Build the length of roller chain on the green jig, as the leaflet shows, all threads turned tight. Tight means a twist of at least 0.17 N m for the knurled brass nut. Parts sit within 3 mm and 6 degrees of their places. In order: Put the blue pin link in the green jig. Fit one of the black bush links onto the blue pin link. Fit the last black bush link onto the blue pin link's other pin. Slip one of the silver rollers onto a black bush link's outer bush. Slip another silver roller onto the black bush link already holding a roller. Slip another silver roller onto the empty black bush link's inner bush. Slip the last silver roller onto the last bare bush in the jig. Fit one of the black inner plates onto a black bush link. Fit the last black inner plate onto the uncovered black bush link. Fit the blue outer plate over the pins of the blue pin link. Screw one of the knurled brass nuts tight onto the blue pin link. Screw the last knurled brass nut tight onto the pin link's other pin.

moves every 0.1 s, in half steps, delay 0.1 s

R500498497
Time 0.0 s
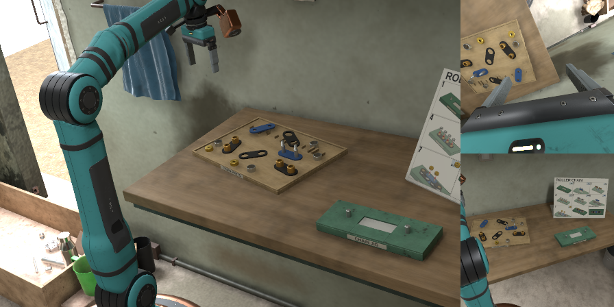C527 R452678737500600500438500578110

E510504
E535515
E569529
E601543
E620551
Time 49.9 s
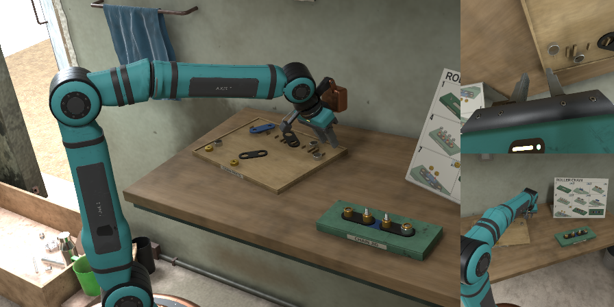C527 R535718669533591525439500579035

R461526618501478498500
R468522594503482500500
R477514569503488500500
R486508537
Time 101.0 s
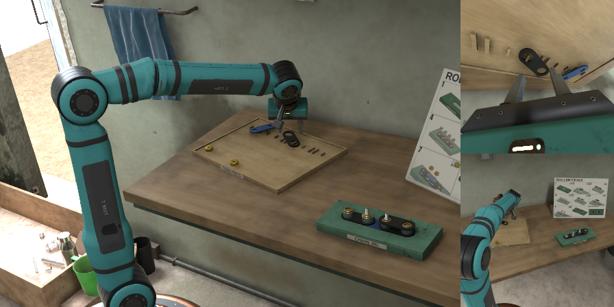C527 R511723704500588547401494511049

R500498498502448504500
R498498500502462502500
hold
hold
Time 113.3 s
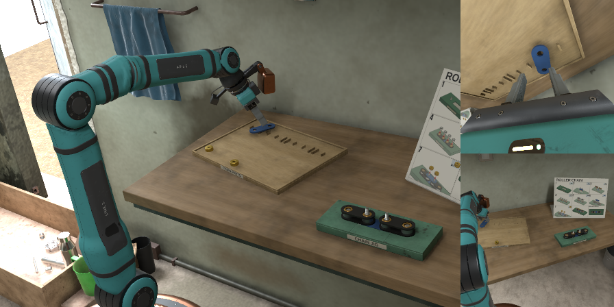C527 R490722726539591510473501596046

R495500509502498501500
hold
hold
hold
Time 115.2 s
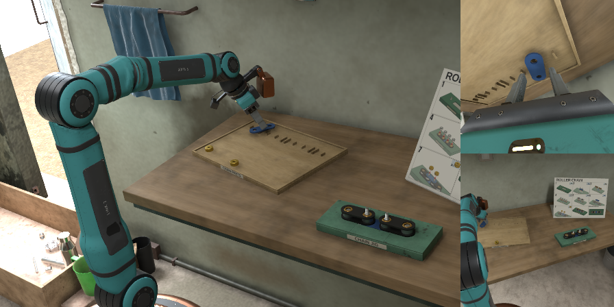C527 R490727728539591512471500596046

hold
R499502497
hold
R499498497500500500460
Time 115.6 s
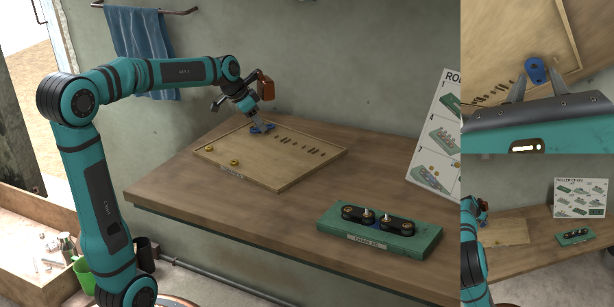C527 R490729728539591512471500596046

R499498497501500498460
R499498497501500498464
hold
R500498500500500500500
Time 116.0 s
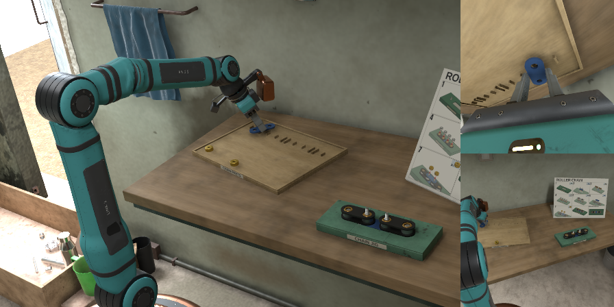C527 R490729728540591512471500596033

hold
hold
hold
R499498497
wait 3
R499490497
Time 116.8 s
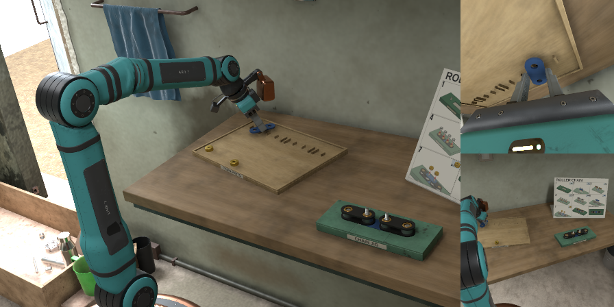C527 R490729728539591512471500596033

R500480494
R506466479500504500500
R517458457500508500500
R528456427500514500500
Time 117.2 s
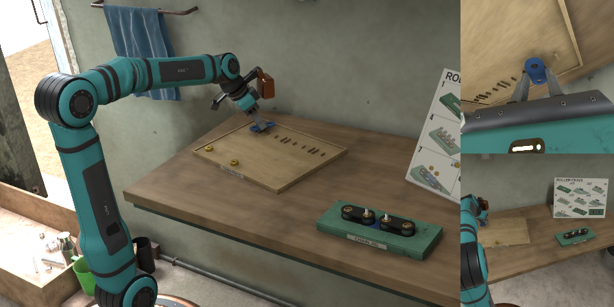C527 R490726726539591512471500596033

R539462403500518500500
R546468384500522500500
R550472378500522500500
R550474376498522500500
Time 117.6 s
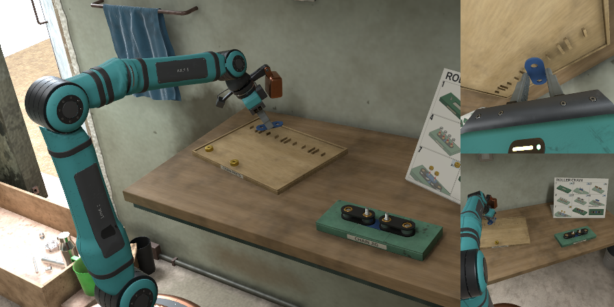C527 R497720711540591508481499598033

R550476375498524498500
R551478374498524498500
R550480373498524498500
R550480373500524500500
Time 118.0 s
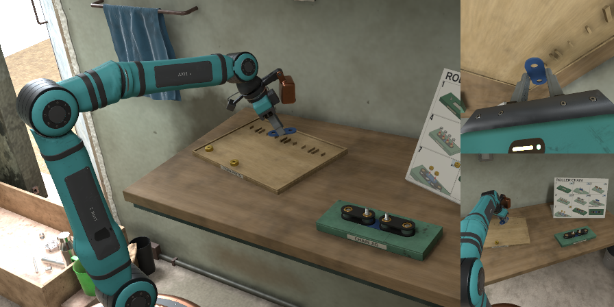C527 R505717691541591503494500600033

R549480372500524500500
R551482374498524500500
R551484373498524498500
R553488373498524498500
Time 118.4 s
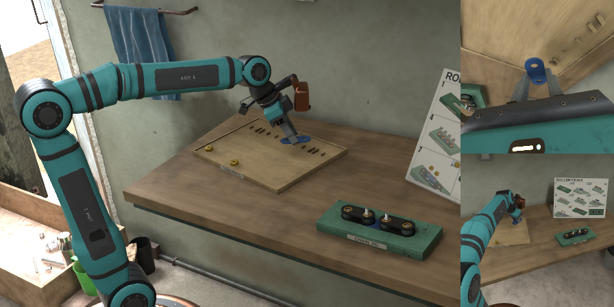C527 R514714670541591498507499600033

R551488373498524498500
R551490373498524500500
R550490372498524500500
R550492372498524500500
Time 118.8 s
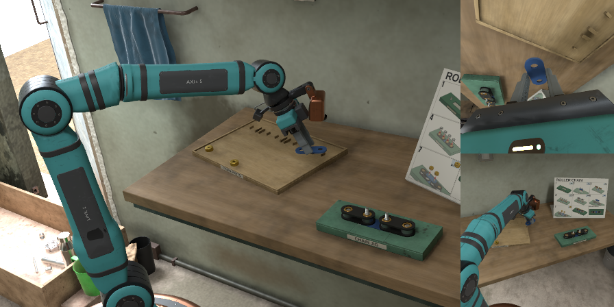C527 R522713649540591492521500598033

R551494373500524498500
R551496373499524498500
R552496374498524499500
R552498373497524499500
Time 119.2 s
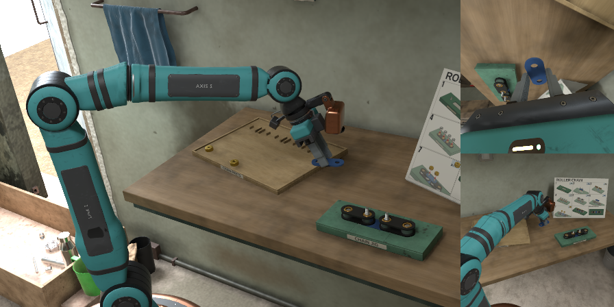C527 R530712631539591488532499595033

R553500373498524501500
R551502373498524501500
R552502373498524501500
R551504374497524499500
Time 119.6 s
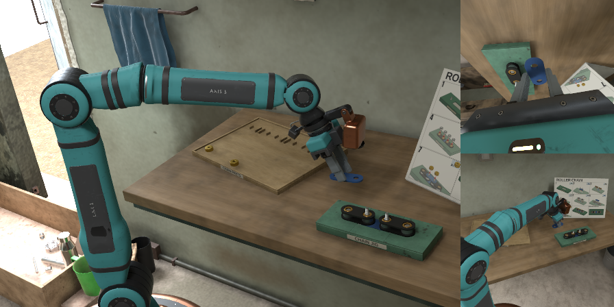C527 R540712608536592482546500589033

R550506375499522498500
R546510385499520498500
R540514399499518498500
R529516428497514499500
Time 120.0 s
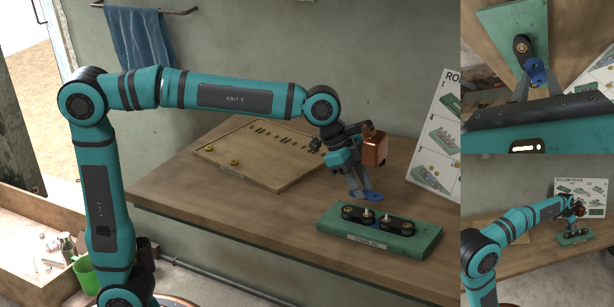C527 R548714588534591478557499582033

R516514454
R506508478
R501502492500502500500
hold
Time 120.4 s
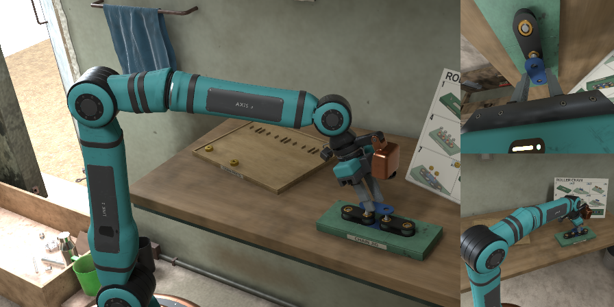C527 R551717580533591475561500579033

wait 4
R497496502
hold
hold
R496498501
R496500501
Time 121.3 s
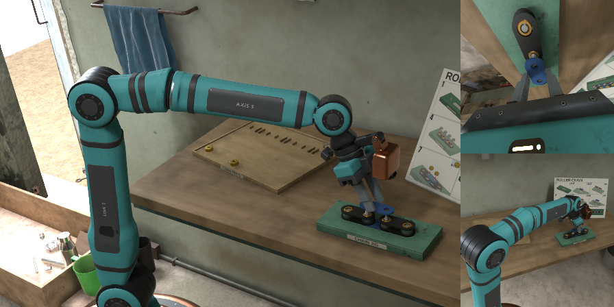C527 R551717580532591475561500579033

R497506502
R497512502
R498518501
R497520500
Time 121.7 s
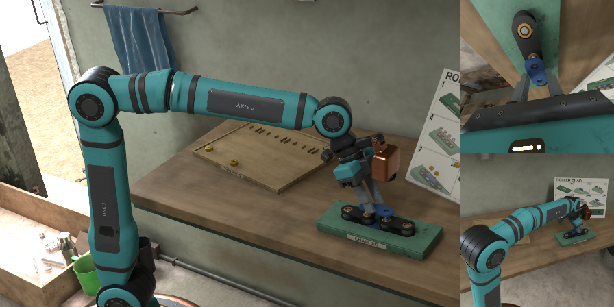C527 R551718580532591475561500579033

R497518500
R497514500
R497510500
R497506500
